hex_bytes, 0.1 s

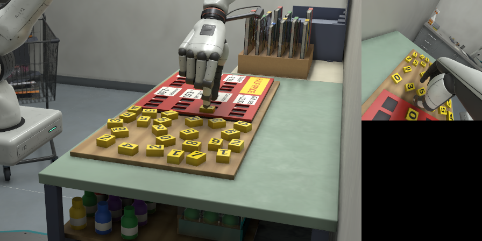R 84 373 1275, 0 100 -3, -30 -3 -95, 28, tips 21 32 177, 21 102 178, 9 61 105, -14 57 94, -31 55 84. Base. Camera 1319, 1 33 95, 100 -2 0

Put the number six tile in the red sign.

8569178168077F97E6CB5800800800800800800800800800800800800800800800800800800
